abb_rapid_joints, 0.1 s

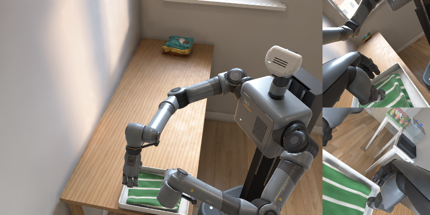R joints 67 29 -48 75 69 -77 -4, 672 -19 160, -10 -15 -98, 57 80 -18, 38, tips 16 20 123, 26 74 125, 6 74 125, -15 74 121. L joints 47 35 -24 88 105 -100 -66, 532 76 158, -11 -22 -97, 47 85 -25, 38, tips 16 -20 123, 26 -74 125, 6 -74 125, -15 -74 121. Torso joints 677. Base. Camera 853 693 1208, -28 -69 -66, -93 37 1
T_ROB_R: MoveAbsJ [67.1,29.4,-48.1,75.3,69.0,-76.7,-4.4], vmax, fine, tool0;
T_ROB_R: g_MoveTo 38.0;
T_ROB_R: Set_thumb [16.4,19.7,123.4];
T_ROB_R: Set_index [26.0,74.1,124.6];
T_ROB_R: Set_middle [5.6,74.4,124.7];
T_ROB_R: Set_ring [-15.0,74.4,121.5];
T_ROB_L: MoveAbsJ [46.8,34.9,-24.0,88.5,104.9,-100.2,-66.4], vmax, fine, tool0;
T_ROB_L: g_MoveTo 37.6;
T_ROB_L: Set_thumb [16.4,-19.8,123.2];
T_ROB_L: Set_index [26.0,-73.7,124.9];
T_ROB_L: Set_middle [5.6,-74.2,124.7];
T_ROB_L: Set_ring [-15.0,-74.4,121.4];
Set_torso [677.2];
Set_base [0.0,0.0,0.0];

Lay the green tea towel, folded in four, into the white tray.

T_ROB_R: MoveAbsJ [64.1,34.8,-44.7,84.5,68.4,-77.6,1.7], vmax, fine, tool0;
T_ROB_R: g_MoveTo 44.8;
T_ROB_R: Set_thumb [16.3,14.4,123.4];
T_ROB_R: Set_index [26.5,78.9,124.6];
T_ROB_R: Set_middle [5.6,79.3,124.8];
T_ROB_R: Set_ring [-15.6,79.2,120.9];
T_ROB_L: MoveAbsJ [47.1,37.6,-23.8,94.9,105.2,-98.0,-59.1], vmax, fine, tool0;
T_ROB_L: g_MoveTo 44.2;
T_ROB_L: Set_thumb [16.4,-15.1,123.3];
T_ROB_L: Set_index [26.5,-78.6,124.9];
T_ROB_L: Set_middle [5.6,-79.0,124.7];
T_ROB_L: Set_ring [-15.6,-79.3,121.4];
